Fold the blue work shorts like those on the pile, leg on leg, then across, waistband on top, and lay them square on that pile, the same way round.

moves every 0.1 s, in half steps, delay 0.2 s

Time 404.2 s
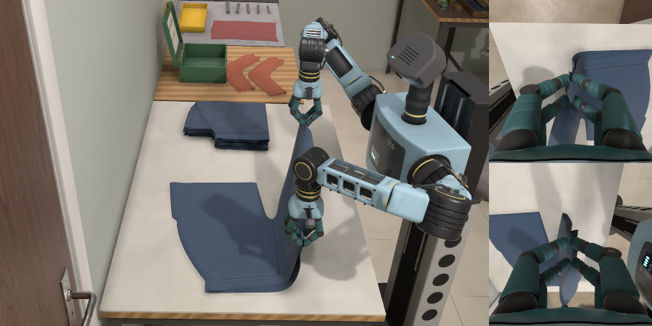C534 R552711616500600500600500501000t518490629i519506628m481508629r481493629e566674689 L545739515500600500400500499000t519509629i519494629m481492629r481507628e609683472

R543498510 L543498510 B516500500
R543498510 L541500509 B516500500
R541500509 L541498509 B516500500
R539500509 L539498509 B515500500
R537500509 L537498509 B514500500
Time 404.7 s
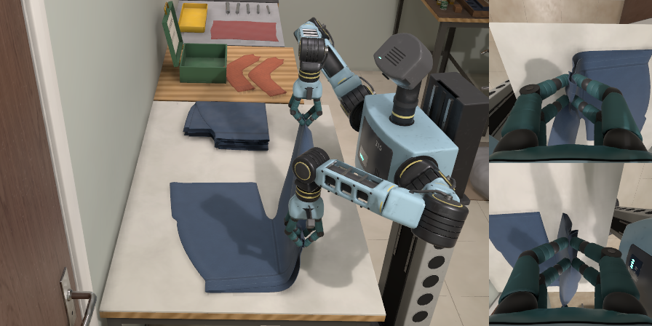C534 R553711616500600500600500501000t518490629i519506628m481508629r481493629e560675689 L545739515500600500400500499000t519509629i519494629m481492629r481507628e606684467

R537498511 L537498509 B514500500
R535498510 L535500508 B513500500
R533498508 L533500508 B512500500
R531500508e515496507 L531500508 B511500499
R529500507 L530498505 B511500499
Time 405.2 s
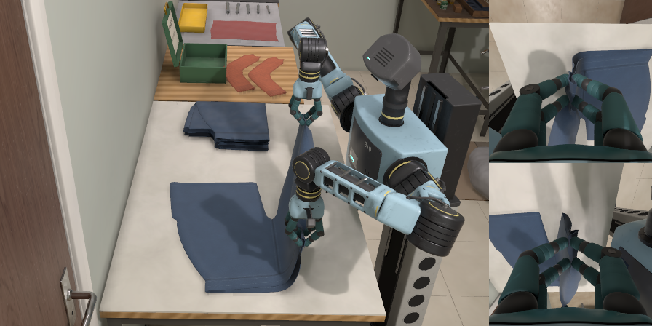C534 R553711616500600500600500501000t518490629i519506628m481508629r481493629e555675690 L545739515500600500400500499000t519509629i519494629m481492629r481507628e603686464

R527500507 L528498505 B510500500
R523498506 L523498506 B509500501
R522498504 L521500506 B508500500
R519498506 L519498506 B507500500
R517500505 L518498503 B505500500
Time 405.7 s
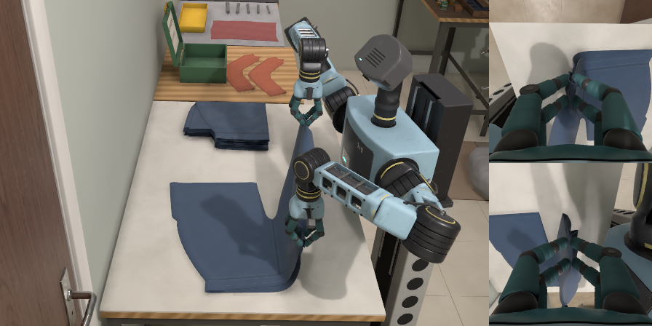C534 R553711616500600500600500501000t518490629i519506628m481508629r481493629e553675690 L546739515500600500400500499000t519509629i519494629m481492629r481507628e601688462

R515498505 L514498502 B504500500
R514498502 L512498502 B504500500
L508500501
R504500501 L506500501
hold
